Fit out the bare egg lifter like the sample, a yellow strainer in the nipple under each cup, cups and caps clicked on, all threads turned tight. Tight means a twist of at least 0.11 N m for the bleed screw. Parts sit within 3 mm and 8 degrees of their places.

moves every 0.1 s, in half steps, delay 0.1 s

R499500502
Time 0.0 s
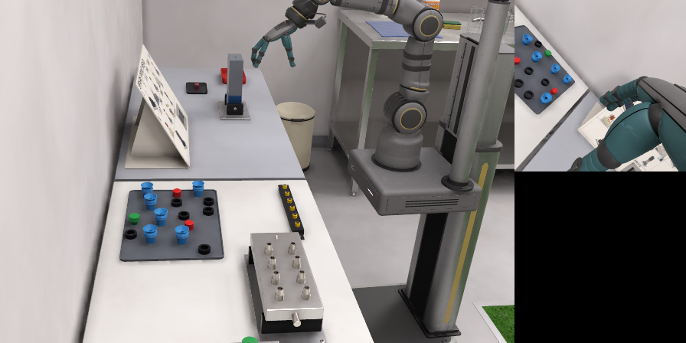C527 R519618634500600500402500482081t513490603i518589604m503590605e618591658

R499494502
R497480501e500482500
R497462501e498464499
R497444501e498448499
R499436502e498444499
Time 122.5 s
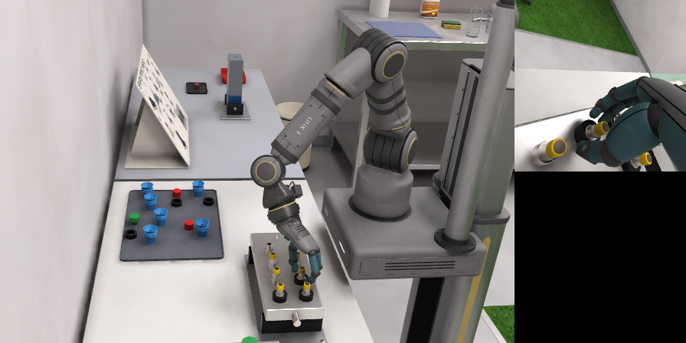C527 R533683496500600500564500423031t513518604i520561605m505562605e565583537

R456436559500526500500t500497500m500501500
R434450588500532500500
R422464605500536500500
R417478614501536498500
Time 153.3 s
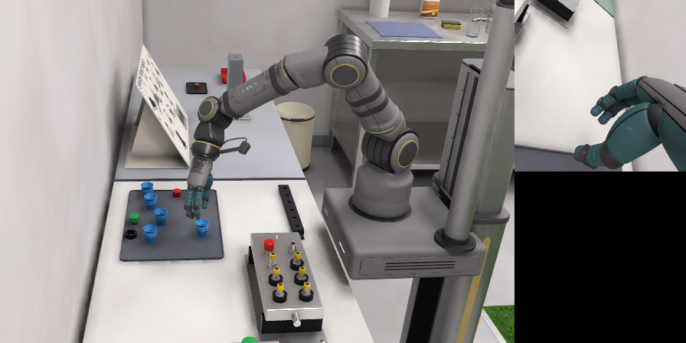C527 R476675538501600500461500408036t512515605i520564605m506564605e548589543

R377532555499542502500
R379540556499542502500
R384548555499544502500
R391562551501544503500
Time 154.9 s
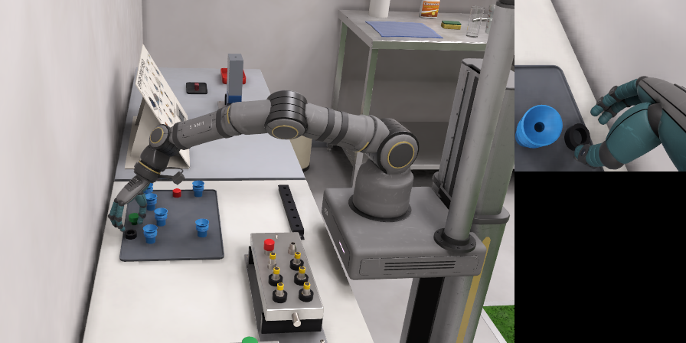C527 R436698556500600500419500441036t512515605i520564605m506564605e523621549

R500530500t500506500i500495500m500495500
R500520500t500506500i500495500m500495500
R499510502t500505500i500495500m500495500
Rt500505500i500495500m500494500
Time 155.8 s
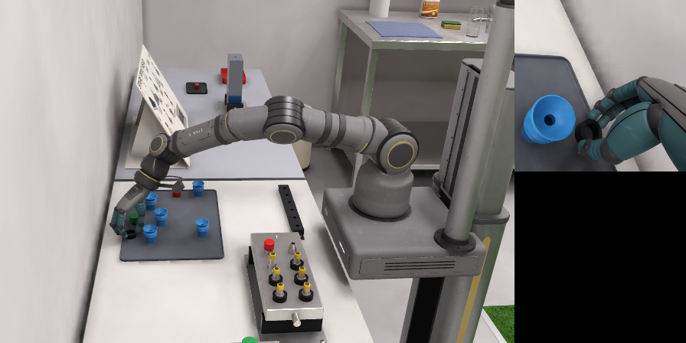C527 R436703556499600500419499441023t513522605i520557605m506557605e522624550

hold
R504490501i499491497m500490497
R507470498501498498500
R518438491500494500500t501515496i498493498m500492498
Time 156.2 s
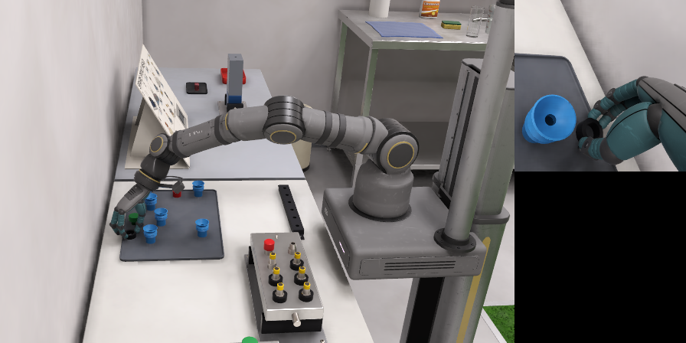C527 R436703556500600500419500441020t513523604i520556605m505557605e522624550

R531408481500490500500t500512497i499495499m500494498
R552396468500486500500
R570396457500484500500t500514496i499494499m500493498
R585406450501484498500t501516495i499493498m500492497
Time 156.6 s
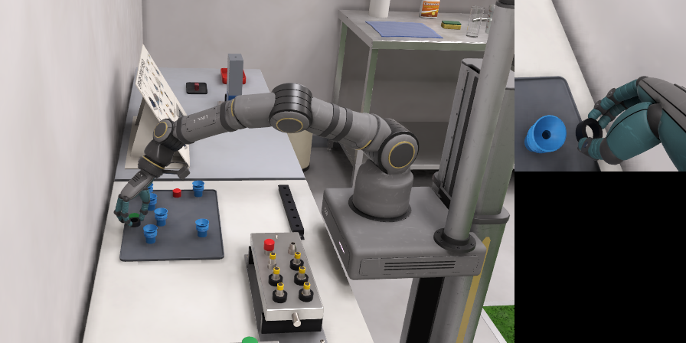C527 R440691554499600500422500438021t513523604i520556605m505557605e526614547

R598418443501484498500t501518495i499492498m500491497
R605430439499484497500t501518494i499491497e588412467
R610442437499484497500
R614452433499482497500
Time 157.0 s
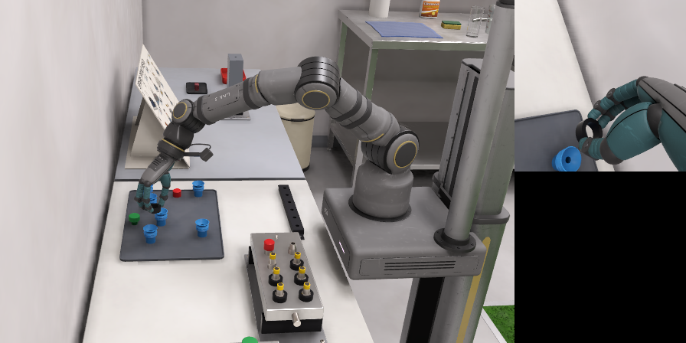C527 R455677545499600500428500431020t513523604i521556605m506557605e539598541

R616462432501482498500
R617470430501482498500
R619476431501482498500
R619482429501484498500
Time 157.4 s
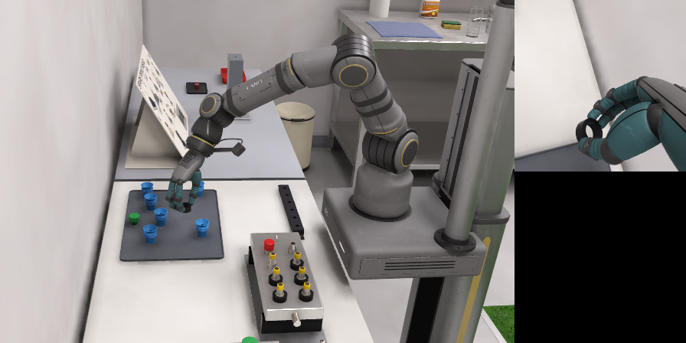C527 R473670534499600500435500424020t513523604i521555605m506557605e555586540

R619488429501484498500
R619496429500484500500
R619504429498482499500
R619512431498482499500
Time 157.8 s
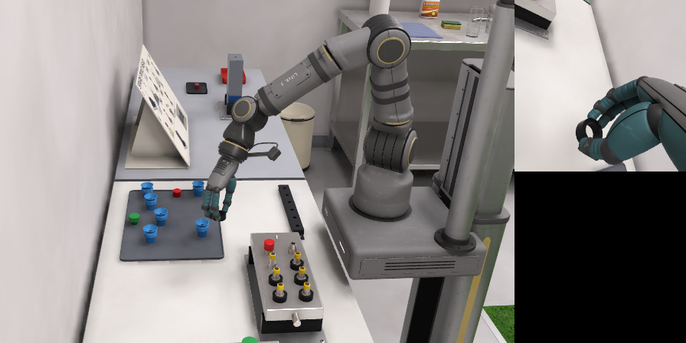C527 R493667522500600500442500419020t513523604i521555605m506557605e571577550

R617520430499482497500
R604528439501484498500
R583534451501488498500
R555530467
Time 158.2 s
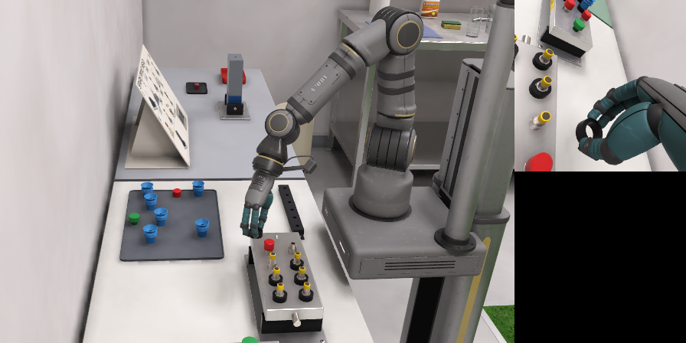C527 R512670510500600500450500414020t513523604i521555605m506557605e578575562

R528520484
Rt501512497i498495499m499493498
hold
hold
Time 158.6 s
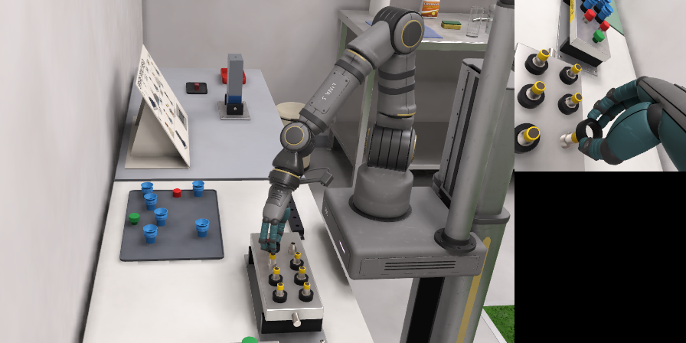C527 R519674506500600500452500412020t513523604i521556605m506557605e578575562

Rm500493497
R497504501
R497526501
R498546499
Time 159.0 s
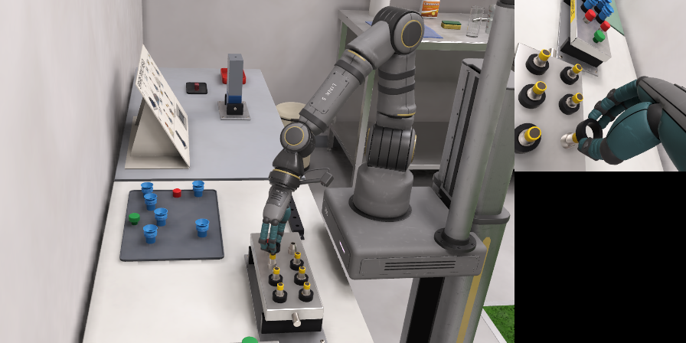C527 R519674506500600500452500412021t513523604i520556605m505557605e578575562

R498548499
R496536501
R497524503
R497518503
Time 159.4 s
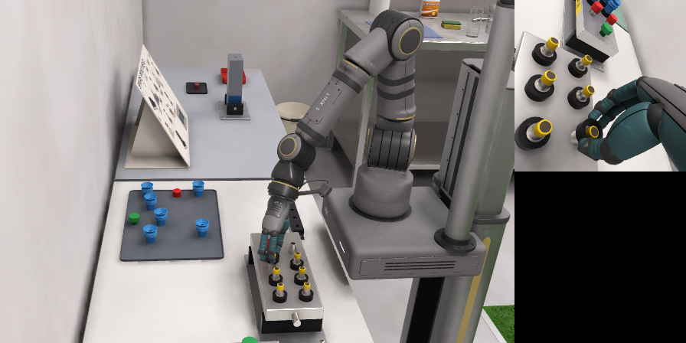C527 R519681506500600500452500412021t513523604i520556605m505557605e576576553

R499514502
hold
hold
hold
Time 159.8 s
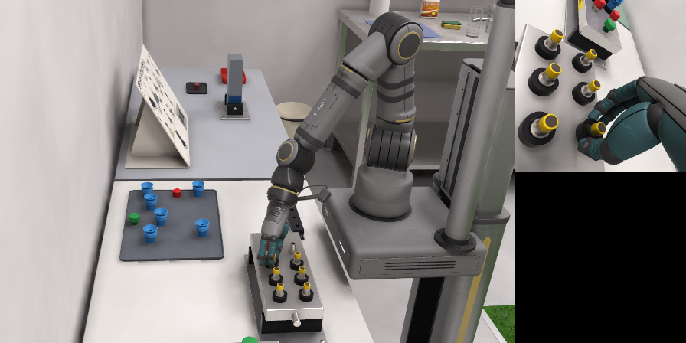C527 R519684506500600500452500412021t513523604i520556605m505557605e575577549

hold
R497504501t500507498i500497499m500497499
R497510501t501500500i500499500m500499500
Rt500499500i500501500m500501500
Rt500498500i500502500m500502500
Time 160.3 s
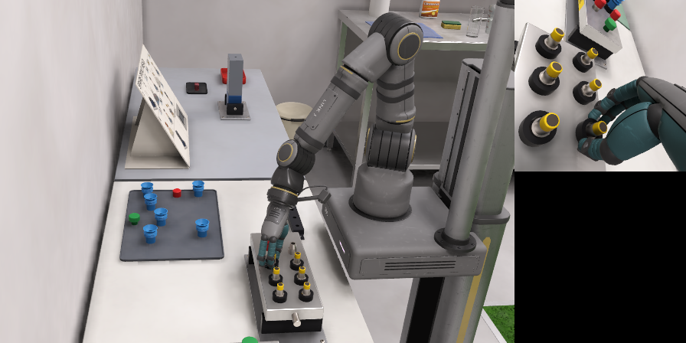C527 R519685506500600500452500412022t513522604i520556605m506557605e575577549

R500496500t499498500i500503500m500503500
R500488500t500498500i500503500m500503500
R500466500t500495500i500505500m500505500
R498448508t500498500i500502500m500501500
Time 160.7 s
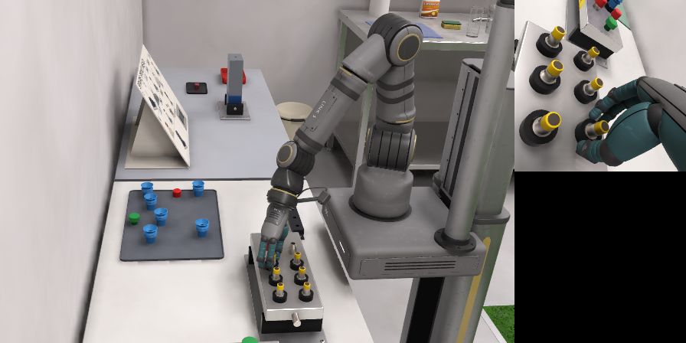C527 R519685506500600500452500412027t513520605i520559605m506560605e574577548

R478438537500504500500
R457442570500508500500
R438458602500510500500
R429472618500510500500
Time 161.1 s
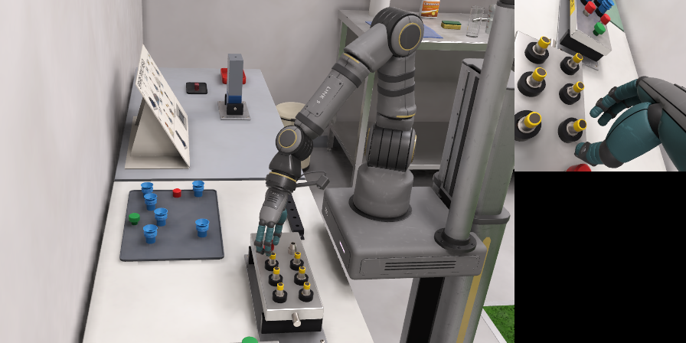C527 R516676510500600500451500413031t513517605i520561605m506561605e577575560

R426486626500510500500
R424492627502510501500
R423498629502510501500e448514425
R423500629502510501500
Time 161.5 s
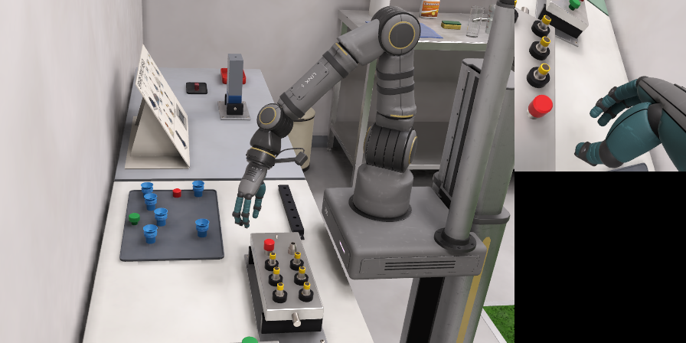C527 R505672530500600499446500416031t513517605i520561605m506561605e576576560

R421504628502510501500
R421506628500510500500
R424512627500510500500
R424514627500510500500
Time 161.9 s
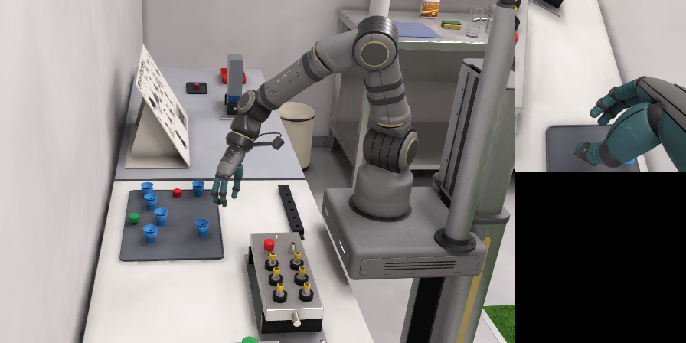C527 R492673551500600500441500419031t513517605i520561605m506561605e563580547

R426518627499510502500
R426520627499510502500
R426526626499510502500
R426530626500510500500
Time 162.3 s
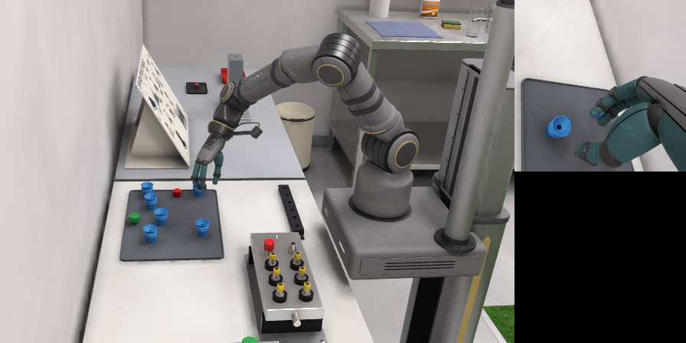C527 R480675571500600500437500422031t513517605i520561605m506561605e544590548

R427538624500510500500
R430544622502510501500
R431556617501510503500
R436566608501510503500
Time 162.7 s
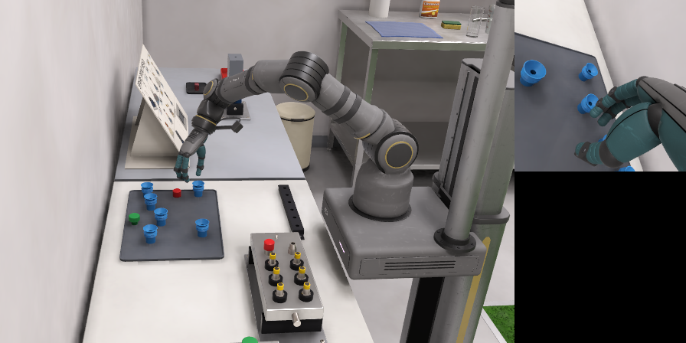C527 R468681592501600500433500426031t513517605i520561605m506561605e530604560

R449570587501510503500
R463566562
R479544533
R489522515
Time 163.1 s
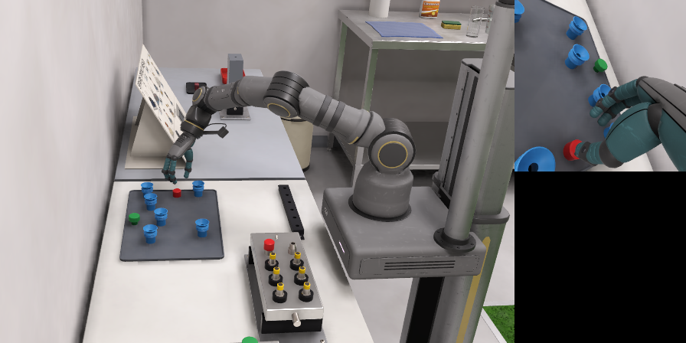C527 R459692607501600500430500429031t513517605i520561605m506561605e524619573

hold
hold
hold
R498512499
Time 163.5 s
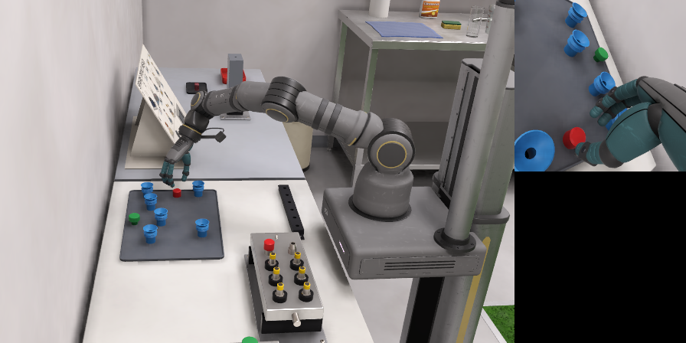C527 R458695609500600500429500430031t513517605i520561605m506561605e523622575

R498526499
R500536500
R500536500t500504500i500497500m500498500
R500530500t500506500i500495500m500495500
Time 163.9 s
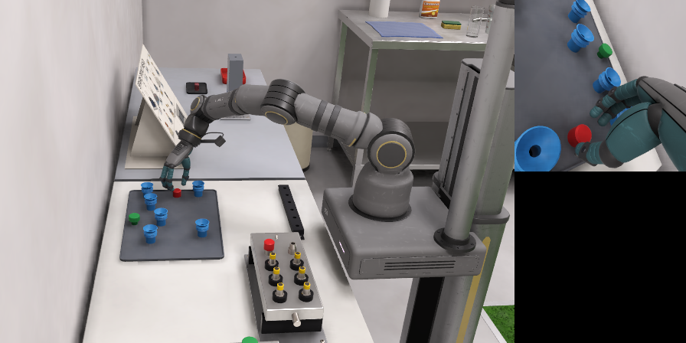C527 R457699609500600500429500429031t513517605i520561605m506561605e523623576

R499522502i500495500
R499512502t499505500i500495500m500495500
Rt499504500i500495500m500495500
R500502500t500504500i500495500m500495500
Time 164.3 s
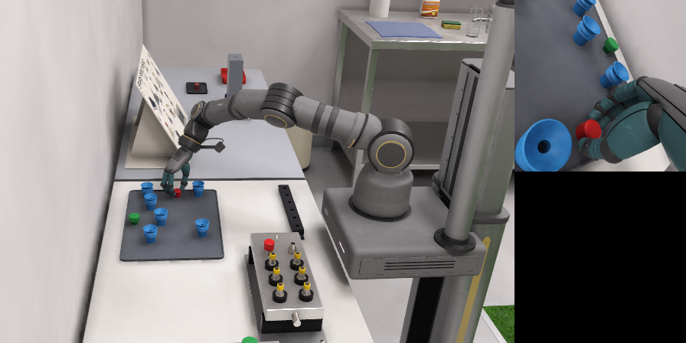C527 R457702609500600500429500430019t513523605i520556605m505555605e522626576

Rt500501500i500499500m500499500
Rt501509497i499497498m500497498
Rt502518494i499493498m499494497
Rt502523492i498490497m499491496
Rt502521492
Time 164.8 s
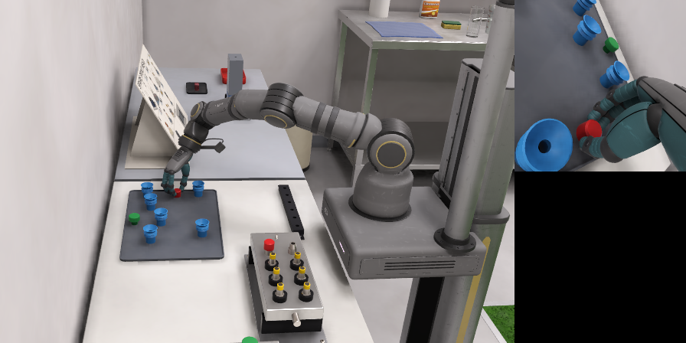C527 R457703609500600500429500430016t513525604i520554605m505554605e522626576

R503488497i498489496m500490496
R506466494500496500500
R517440480500488500500i499488496
R532418460500476500500
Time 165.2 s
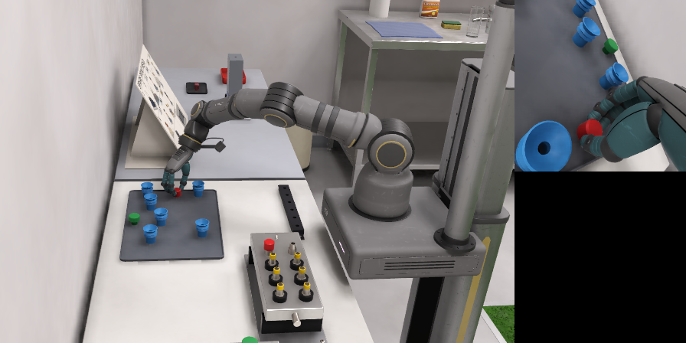C527 R458701609500600500429500429015t513527604i520554605m505554605e523624576

R549410438500468500500
R563414421499462497500e526422433
R575426410499460497500
R579438403499460497500
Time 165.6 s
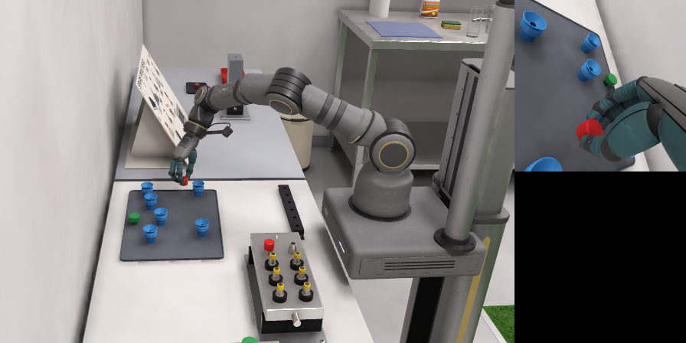C527 R464688601499600501441500419014t513527604i521554605m505554605e525613568

R583448398498460499500
R586456395498460499500
R588462396501460498500
R588468394501460498500
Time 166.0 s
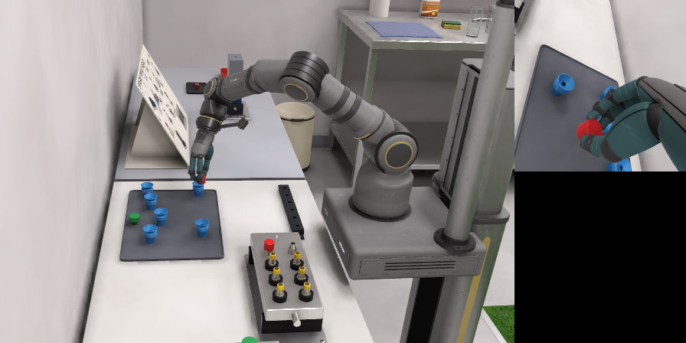C527 R477678585499600500460500408014t513527604i521554605m505554605e533600557

R588474394501458498500
R589480392499458497500
R589484392499458497500
R589486392499460497500
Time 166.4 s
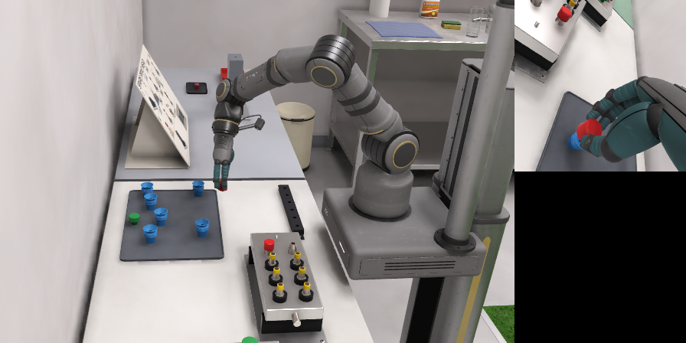C527 R492674567499600501482500402014t513527604i521554605m505554605e546589549

R589490392498460499500
R591492393500460500500
R589496392501460498500
R589500392501460498500
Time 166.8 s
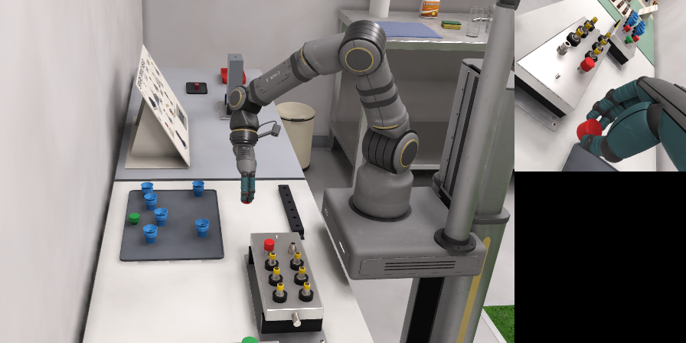C527 R506672550499600500504500400014t513527604i521554605m505554605e561581548

R588506394499460497500
R588510394498460499500
R581514404498464499500
R567518421500472500500
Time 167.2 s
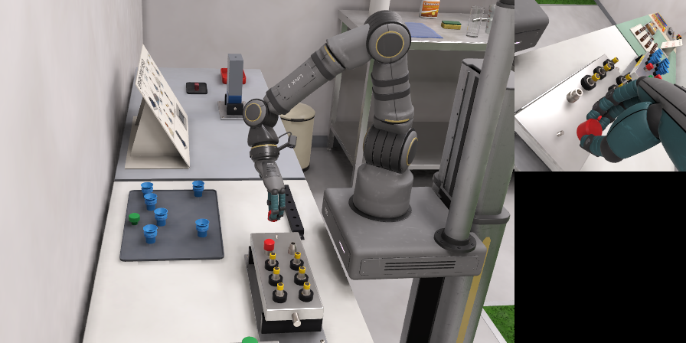C527 R521673532500600500526500404014t513527604i521554605m505554605e572577554

R545516445500482500500
R524510470
R510504488498496499500
hold
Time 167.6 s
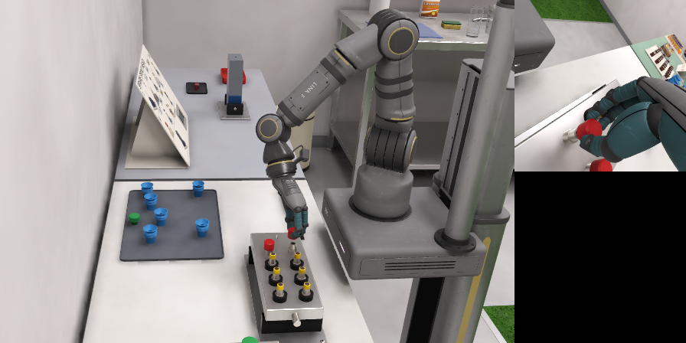C527 R530675521499600501539501408014t513527604i521554605m505554605e574576555

R499500502
hold
hold
R495508503
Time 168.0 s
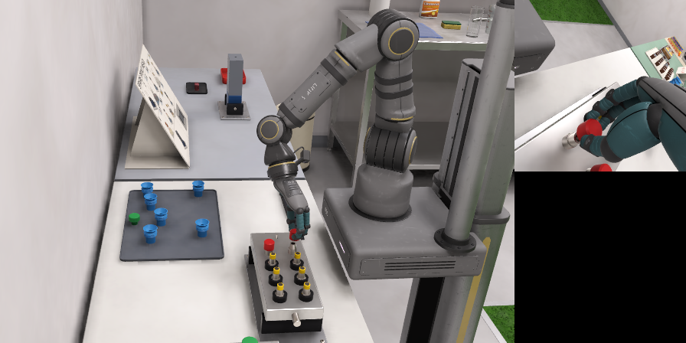C527 R531675520500600500539500408014t513527604i521554605m505554605e574576555

R495514503
R495518503
R497518501
R499518502
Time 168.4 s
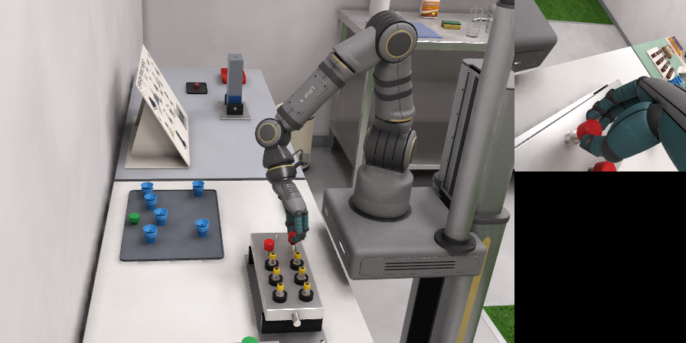C527 R530678521500600500539500408014t513527604i521554605m505554605e573577553

R500518500
hold
hold
R497502501
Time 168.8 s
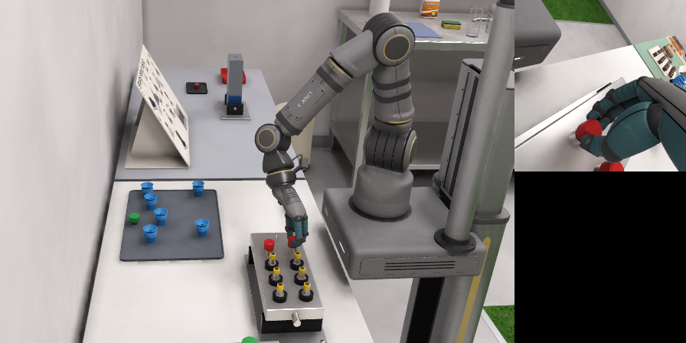C527 R530680520500600500539500408014t513527604i521554605m505554605e571578550

hold
Rt502519493i497488496
hold
R499502502t501510497i498494498m500495498
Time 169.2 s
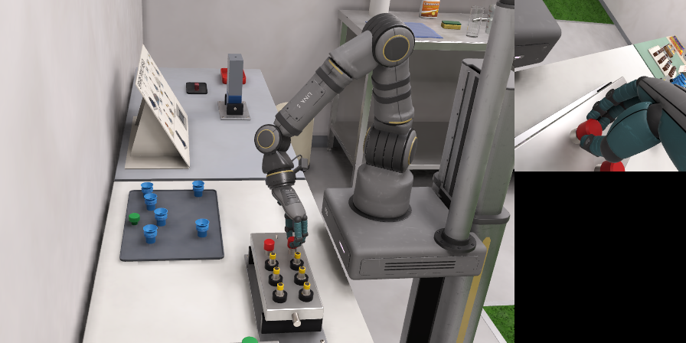C527 R530680521500600500539500408015t513527604i520554605m505554605e571578549

R499508502t500501500i501500500m500500501
Rt500499500i501501500m500501500e495504482
Rt500499500i501502500m500502500
Rt500498500i500502500m500502499
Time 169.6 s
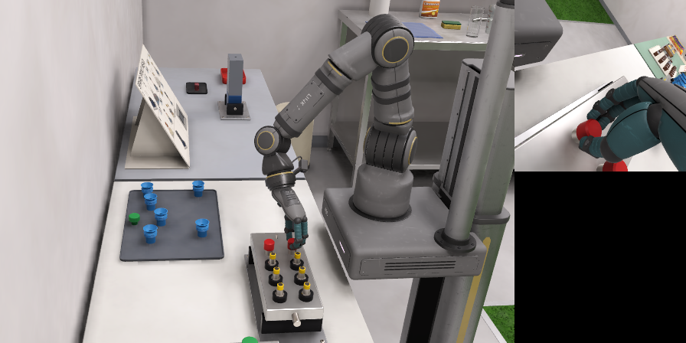C527 R530681521500600500539500408018t513525604i521555605m505555605e570578548

R500496500t500498500i500503500m500503500
R494484505500502500500t500494500i500505500m500505500
R486466510500506500500i499504500
R463456530500516500500t500495500i499503500m500504500
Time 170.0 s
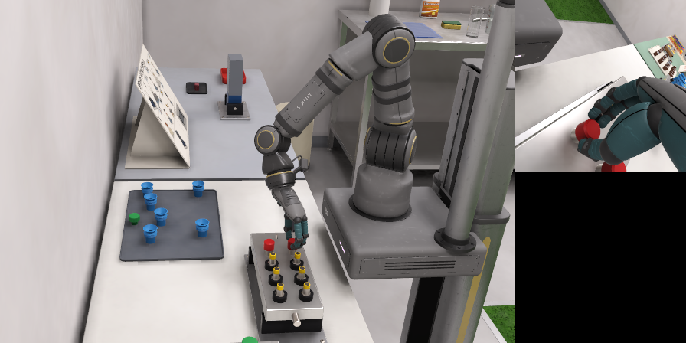C527 R530680521500600500539500408026t513521604i521559605m505559605e571578547

R432458554500528500500t500492500i499507500m500507500
R404470577500538500500
R387484590501544498500m500504500
R382496595500546500500
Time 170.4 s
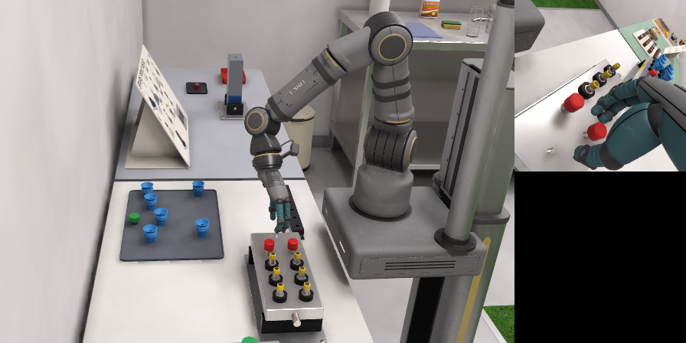C527 R519674529500600500524500403040t513513605i520566605m505566605e571577550

R382508595500546500500
R382518595500546500500
R384528593500546500500
R387540590500546500500
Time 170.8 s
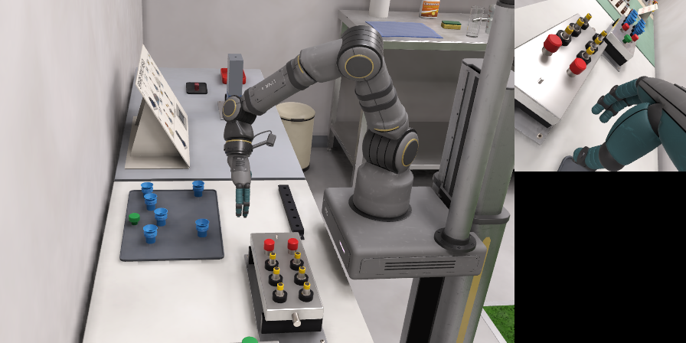C527 R500675545501600500498500400042t512512604i520567605m505567605e557584543

R392556587501546503500
R407568575501542503500
R430572555501534503500
R457560535499524502500
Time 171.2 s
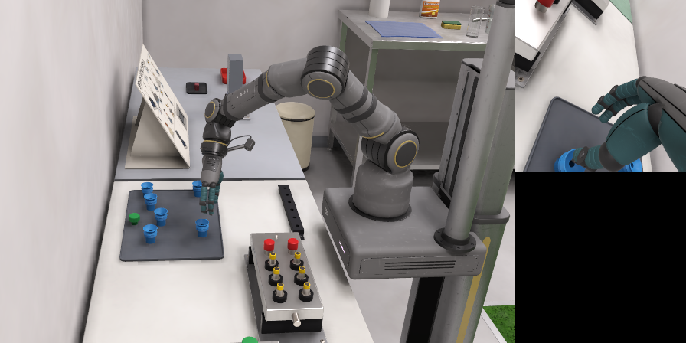C527 R483684558501600500474500404042t512512604i520567605m505567605e541595544

R478538516
hold
hold
hold
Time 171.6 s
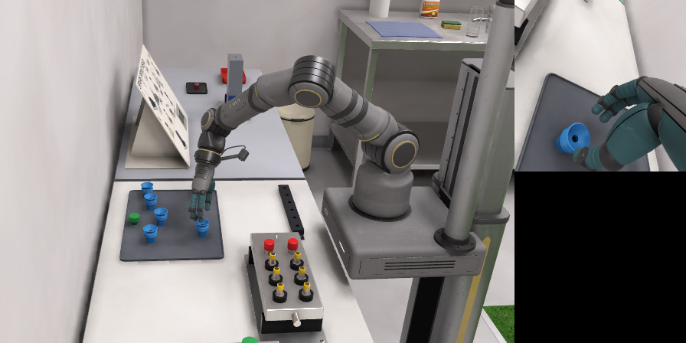C527 R479690561500600499466499406042t512512604i520567605m505567605e535601546

hold
R500512500
R499526502
R499536502
R499536502t500504500i500497500m500497500
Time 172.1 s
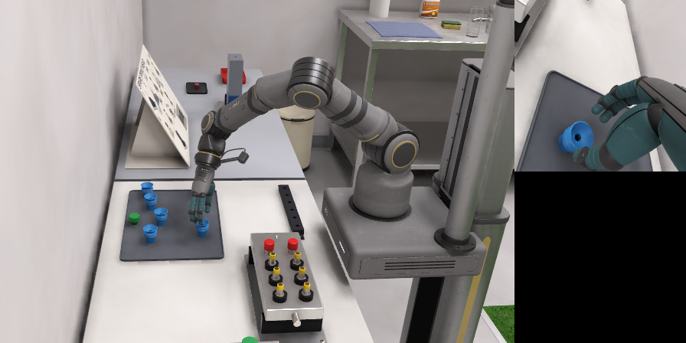C527 R479693561500600500466500406042t512512604i520567605m505567605e534601546

R500530500t500506500i500495500m500495500
R500522500t500506500i500495500m500495500
Rt500505500i500495500m500495500
Rt500504500i500495500m500495500
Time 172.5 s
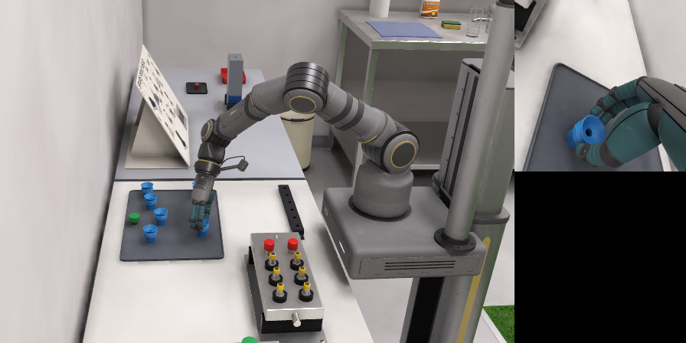C527 R479698561500600500466500406032t513517605i520562605m505562605e532604546

Rt500504500i500495500m500495500
Rt500499500i500495500m500501500
Rt500503499i500499499m500499499
Rt501509498i499497499m500496499
